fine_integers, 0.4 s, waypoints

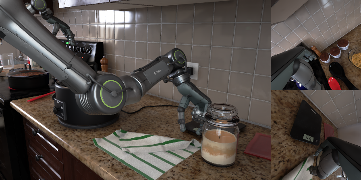R 696 -419 59, -45 -20 -87, 77 -59 -26, 24, tips 18 27 148, 18 85 149, 8 52 88, -12 48 79, -25 46 70. L 689 496 307, 0 0 -100, -100 0 0, 114, tips 18 13 147, 25 -124 148, 5 -124 149, -15 -125 145, -33 -123 122. Camera 37 -846 403, 66 71 -26, 73 -68 0
69601,-41904,5874,-26542,-14133,7831,2410,1801,2653,14793,1809,8475,14915,783,5211,8817,-1169,4780,7894,-2515,4650,7047,68892,49616,30651,22185,-22199,-20,11420,1788,1258,14701,2509,-12407,14843,479,-12448,14910,-1495,-12527,14466,-3344,-12295,12239

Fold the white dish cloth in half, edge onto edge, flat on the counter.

59446,-35439,6603,-23823,-20626,3894,2439,1804,2638,14796,1777,8501,14907,773,5218,8744,-1173,4776,7844,-2488,4637,7047,68826,49632,30685,22198,-22214,-10,11420,1788,1258,14702,2509,-12407,14843,479,-12448,14911,-1495,-12527,14466,-3344,-12295,12239
